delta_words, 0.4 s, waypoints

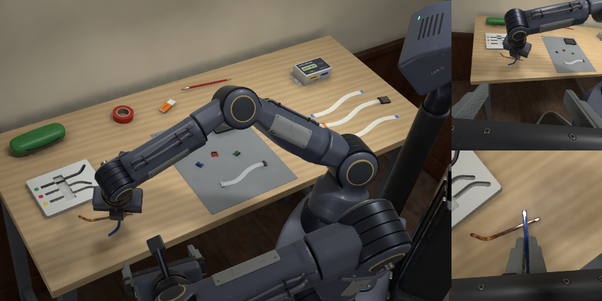R -119 1195 987, 0 92 38, 100 -1 2, 6. L -9 939 668, -18 55 81, 94 -15 30, 110. Camera 1250, 8 69 72, 99 -12 0

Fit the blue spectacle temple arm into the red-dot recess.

R left 30 up 5 away 20 ccw 25 close 6 L right 0 tipaway 0
